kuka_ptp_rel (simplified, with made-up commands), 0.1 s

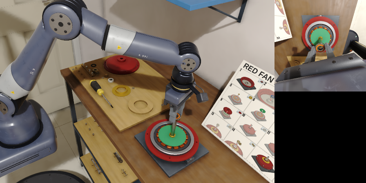R joints 37 46 56 0 78 36, 508 -341 155, 0 1 -100, -96 -29 0, 33. Torso joints 498. Base. Camera 52 -738 715, 46 63 -62, 82 -57 3

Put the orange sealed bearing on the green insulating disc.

PTP_REL {A1 -0.03, A2 0.39, A3 0.15, A4 0.00, A5 -0.54, A6 0.02}
GRIP(0.2)
